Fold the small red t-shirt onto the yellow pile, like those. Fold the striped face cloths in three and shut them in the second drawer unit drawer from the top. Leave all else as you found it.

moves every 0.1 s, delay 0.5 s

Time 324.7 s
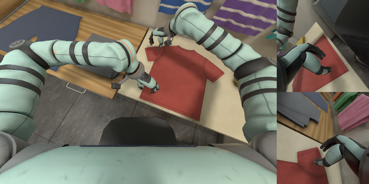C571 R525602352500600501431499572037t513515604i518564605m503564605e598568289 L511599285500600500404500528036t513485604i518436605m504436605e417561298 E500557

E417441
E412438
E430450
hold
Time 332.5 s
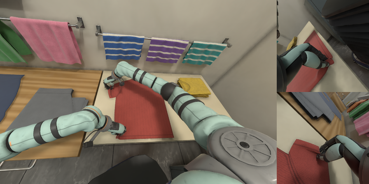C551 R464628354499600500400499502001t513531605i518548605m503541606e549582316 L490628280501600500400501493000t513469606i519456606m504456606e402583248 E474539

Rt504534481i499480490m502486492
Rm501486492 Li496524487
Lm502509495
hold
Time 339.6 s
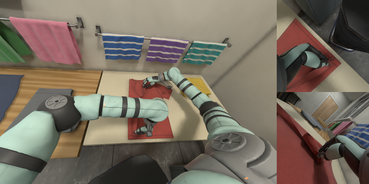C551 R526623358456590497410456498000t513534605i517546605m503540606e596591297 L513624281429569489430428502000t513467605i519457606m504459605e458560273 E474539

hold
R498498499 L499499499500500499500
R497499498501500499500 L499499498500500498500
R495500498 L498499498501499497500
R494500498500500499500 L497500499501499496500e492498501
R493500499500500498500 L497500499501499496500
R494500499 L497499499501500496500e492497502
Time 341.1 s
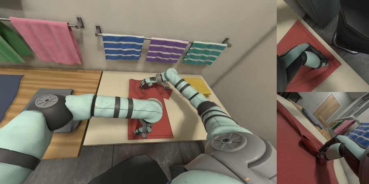C551 R522625358459591498409459497000t513534605i517546605m503540606e595591298 L512625281436576490424435500000t513467605i519457606m504459605e452560274 E474539

Rt503523488i500488494m501494495 Lt503476488i497515492m500504496
Rt501504497i501501499m500509500 Lt501495496i499499498m499493499
Rt500490500i501510501m500513500 L500499499500500499500t500510499i499488500m499486500
Rt499487500i500511500m501515499 Lt499512500i499485500m499486501
Rt499486500m501511499 L499498498t500514500i499487499m500490501
Rt500493500i500504500m501505500 Lt500506501i499495500m500496501
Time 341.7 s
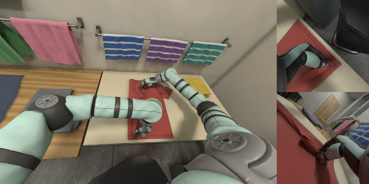C551 R522626358459591498409459497000t513534605i517546605m503540606e594591298 L512625281436576490424435500000t513467605i519457606m504459605e452560274 E474539

Rt500498500i500501500 Li499500500
Lt500499500i500502500m500501500
Ri500499500
hold
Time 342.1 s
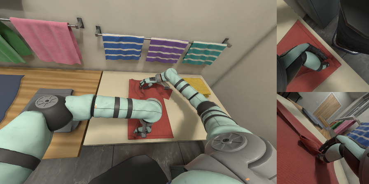C551 R522626358459591498409459497016t513526604i518555605m503554605e594591298 L512625281436576490423436500017t513475604i518445606m503445605e452560274 E474539

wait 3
R500498499500500498500 L500499499501500498500
R500498499500500497500 L499499499502499495500
R500498499500500495500 L499499498502499491500
R501498500500500494500 L500499497502500489500
R502498501501500493500 L500498498503500488500
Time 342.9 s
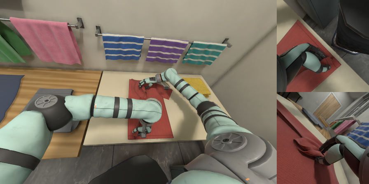C551 R522626358459591498409459497023t513522604i518556605m504557605e594591298 L512625281436576490423436500022t513478604i518443605m503443605e452560274 E474539

R503498500501500493500 L501499499503499488500
R505498500500500493500 L502499498503499488500
R506498500500500493500 L502499498503500488500
R506498500501500493500 L502499498502500488500
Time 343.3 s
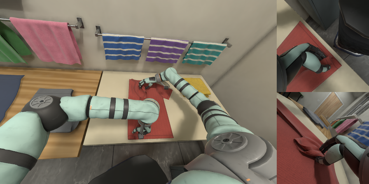C551 R523626359465594498406465497023t513522604i518556605m504557605e595589299 L512625281444582492417444498022t513478604i518443605m503444605e445563273 E474539

R506498500501500493500 L502499498502499488500
R508498500500500493500 L504500498503499489500
R510498499500500493500 L505500498503500489500
R514499499501500493500 L507499499501500490500
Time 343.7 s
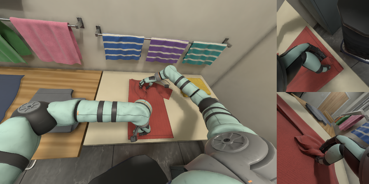C551 R525626359475597498403475497022t513522604i518556605m504557605e596586301 L513626281460592495408460495022t513478604i518443605m503444605e437569271 E474539

R517500500501500494500 L510499498501500492500
R518499500500500495500 L511499498501500494500
R518499500500500496500 L511499499500500494500
R518499500500501496500 L512499500500500494500
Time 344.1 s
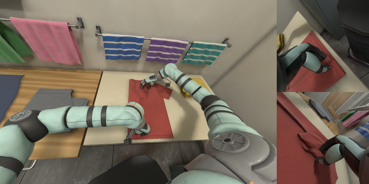C551 R529626360485599499401485497022t513522604i518556605m504557605e597583302 L516626280477597499403477493022t513478604i518443605m503444605e431576267 E474539

R518498500500502496500 L512499499501500495500
R518497500500502497500 L513498499501500495500
R518497500500502498500 L513498500501500496500
R518496500500503498500 L513497500500500496500
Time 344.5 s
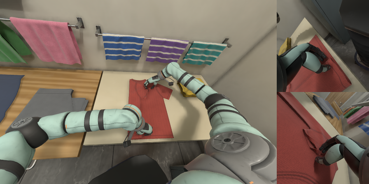C551 R536626360494600499400494497023t513522604i518556605m504557606e600580301 L520626280488599499401488493022t513478604i518443605m503444605e431580265 E474539

R518495500500504498500 L513496500500499496500
R517493500500504499500 L512493500501499495500
R516489500501504500500 L511490501501499495500
R514487500501504500500 L509487502500498496500
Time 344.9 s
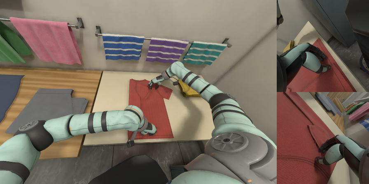C551 R545626361498600499400498499023t513522604i518556605m504557606e604577300 L526626281496600500400496493022t513478604i518443605m503444605e434583265 E474539

R513486499500504500500 L508486502500498496500
R510487499500503500500 L506488501501499496500
R506490499 L504491501
R502494499500501500500 L502494500500499499500
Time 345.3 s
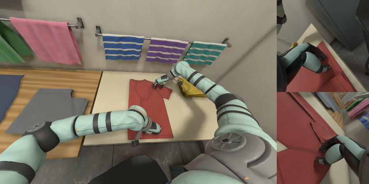C551 R553625361500600499400500505023t513522604i518556605m504557606e608574297 L532624281503600500400503492022t513478604i518443605m503444605e437585265 E474539

hold
R500498499
hold
B500499500
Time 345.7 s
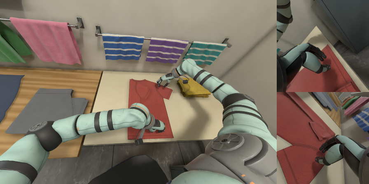C551 R558620362500600500401500510023t513522604i518556605m504557606e611571296 L535620282508600501401508490022t513478604i518443605m503444605e438584265 E474539

B496491500
B489478500
R504499498500500500500 B484467500
R506499498 B482464499
B484470499
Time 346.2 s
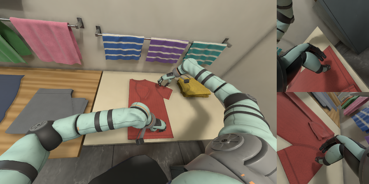C551 R558619362500600500401500511023t513522604i518556605m504557606e611570295 L536619283508600500401508489022t513478604i518443605m503444605e439584265 E474539

B491483500
hold
hold
hold
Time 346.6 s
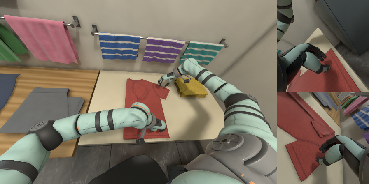C551 R559619361500600500401500511023t513522604i518556605m504557606e615570295 L537619283509600501401509489022t513478604i518443605m503444605e442584265 E474539

hold
hold
hold
hold
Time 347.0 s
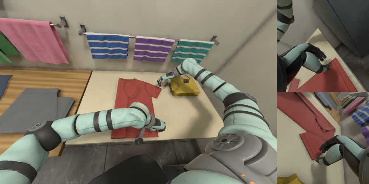C551 R557619362500600500401500511023t513522604i518556605m504557606e610570296 L535619283508600501401508489022t513478604i518443605m503444605e437584265 E474539

Rt500499500i500501500m500501499 L498499499t500501500i500499500m500498500
R498500498500498500500t500495500i500505500m500505499 L502501499500501501500t500505500i500495500m500495500
R498503497500496500500m500505500 L506503499500502502500m500495500
R498506496500493500500 L508506499500502504500
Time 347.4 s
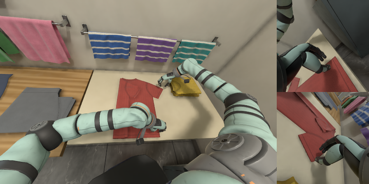C551 R559619362500600500401500511023t513522604i518556605m504557606e611570295 L536619283508600500401508489022t513478604i518443605m503444605e438584265 E474539

R496509496500491500500 L508509499500502505500
R495511497501492500500 L506511499500502504500
R496511498501494500500 L504512499e509498502
R498509498500495500500 L503510499500500501500e505495503
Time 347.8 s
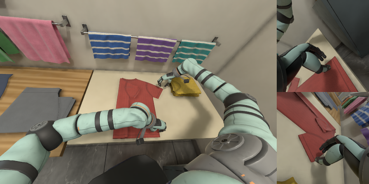C551 R558620361500600500400500509028t512519604i518559605m504560605e611571296 L537620283507600500401507490027t513481604i518441605m503440605e441583266 E474539

R499506498 L501506499501500501500e503495503
R499502499500499500500 L500502499e502497501
R500499499 L500499499500500500500
hold
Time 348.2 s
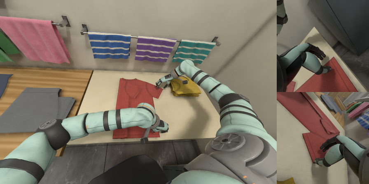C551 R556625361500600500400500497032t512517604i518561605m504562605e607575297 L540625283501600500400501493032t513483604i518438605m503438605e445582266 E474539

hold
L499499499
R500499499 L499500499
R500501499
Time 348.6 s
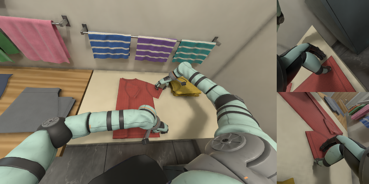C551 R556627361500600500400500493032t512517604i518561605m504562605e606576298 L541628283500600500400500493032t513483604i518438605m503438605e446581267 E474539

R499501498 L500501498
R499501498
R500501499 L499501499
R500502499 L499501499
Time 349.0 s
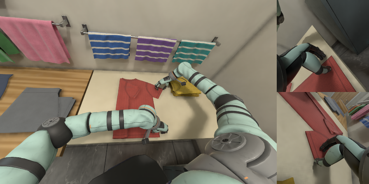C551 R556628361500600500400500493032t512517604i518561605m504562605e606576298 L541628283500600500400500493032t513483604i518438605m503438605e446581267 E474539

L500501499
Ri500501501m499501501
Lt501501501
Ri500502501
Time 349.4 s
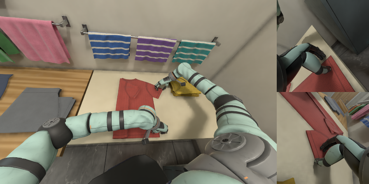C551 R556629361500600500400500493032t512517604i518561605m504562605e606577298 L541629283500600500400500493032t512483604i518438605m503438605e446582267 E474539

hold
hold
R499502499t500505500i500494500m500495500 L498501500t501495500i500504500m500505500
R498502499 L497501499t501494500
R498502499i500494500m500495500 L497501499i500504500m500505500
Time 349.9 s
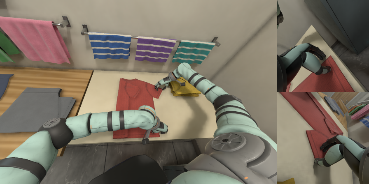C551 R556629361500600500400500493032t512517604i518561606m503561605e606577299 L541629284500600500400500493032t512483605i518438605m503438605e447582268 E474539

R498502499t500504500i500493499m500495500 L497501499t501495500i500504500m500505500
R498502499i500493499m500495500 L497501499t501495500i500504500m500505500
R498502499t500504500i500494500m500495500 L497500500t500495500i500504500m500505500
R499501499t500504500i500495500m500495500 L497501500t500495500i500504500m500505500
R499501499t500504500i500495500m500495500 L497501499t500495500i500504500m500505500
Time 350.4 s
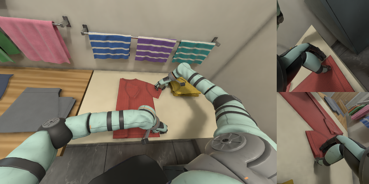C551 R556629361499600500400499493024t512521604i518557606m503557605e606577299 L540629283500600500400500493024t512479605i518442605m503443605e446582268 E474539

R498502499t500504500i500493500m500495500 L497501499t500494500i500504501m500506500
R498502499t500504500m500495500 L497500499t500494500i500504501m500506500
R499502499t500505500i500493499m500495500 Lt500494500i500506500m500506500
Rt500505500i500492498m500494500 L499501500t500493499i500508499m500506499
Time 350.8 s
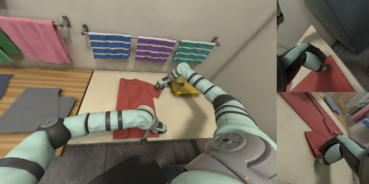C551 R554629361499600500400499493015t512524604i518551606m503552605e605577299 L539629284500600500400500493014t513475605i518447605m503449605e445582267 E474539

Rt500505500m500494500 Lt500492499i500508499m500507499
R501501499t500506500m500494500 Lt500497499i500507499
Rt500507500i500496499m500500499 L500500499i500506498
R501502499t501509497i499495498m500497498 Lt501483494i499510496m501506497
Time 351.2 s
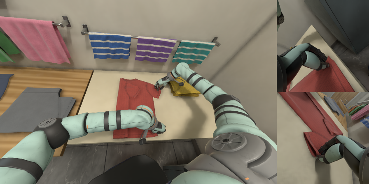C551 R553629361500600500400500493005t513528605i518546606m503546606e605578299 L538629283500600500400500493004t512470605i518452606m503455606e444582267 E474539

Rt502522491i498486494m501491496 Lt503471488i498515493m501509495
Rt504532483i497479489m501487494 Lt505462480i497520489m501512492
Rt505535481i497478487m501488493
Lt505464481
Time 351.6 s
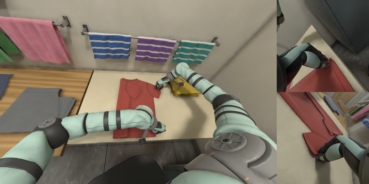C551 R553629361500600500400500493000t513530606i518542605m503542606e605577299 L538628283500600500400500493000t512471606i518459605m503459606e444582267 E474539

hold
hold
Lt506469483
Lm501510494
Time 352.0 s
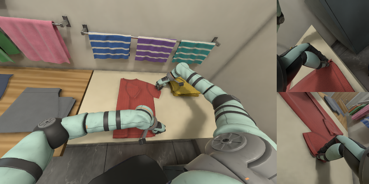C551 R553629361500600500400500493000t512532605i518541605m504540605e605577299 L538628283500600500400500493000t513468605i518459605m504460606e444582267 E474539

hold
R499500498
R498496498500500499500 L499497500
R496490498500500498500 L498494500500500499500
